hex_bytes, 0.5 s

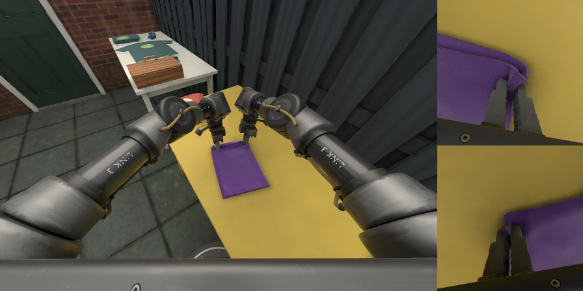R 147 596 530, -3 99 -12, 21 -11 -97, 5. L -6 596 498, 8 99 -10, -22 11 97, 10. Base. Camera 1419, 0 76 65, 100 0 0

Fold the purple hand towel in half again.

7F09475AF8FC7F07F3FFF7DC69A5AB6E1808811F38800800800
